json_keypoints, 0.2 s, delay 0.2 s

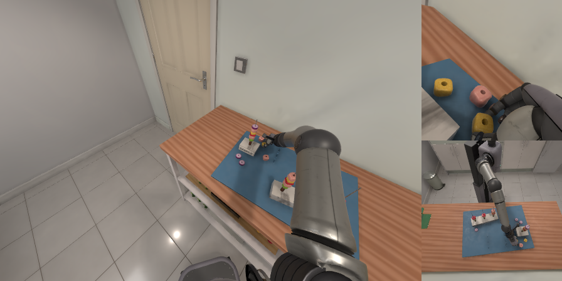R 606 -457 31, 24 28 -93, 77 -64 0, 13, tips 13 21 105, 13 55 106, 5 37 62, -8 34 55. Base. Camera 130 -21 637, 68 -16 -72, -23 -97 0
{"arm": {"points": [577.5, -491.0, 142.3, 593.4, -446.7, 30.7, 618.4, -467.6, 30.8], "thumb": [12.7, 20.6, 104.7], "index": [13.0, 54.9, 105.8], "middle": [5.4, 36.8, 62.2], "ring": [-8.3, 33.7, 55.3]}, "base": [0.0, 0.0, 0.000]}

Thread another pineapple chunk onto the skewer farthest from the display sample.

{"arm": {"points": [525.6, -517.0, 209.5, 546.5, -476.7, 98.0, 561.9, -489.5, 98.0], "thumb": [13.8, 37.5, 100.1], "index": [14.9, 38.5, 100.5], "middle": [5.4, 36.9, 58.4], "ring": [-8.3, 33.8, 52.0]}, "base": [-0.2, -0.1, 0.000]}
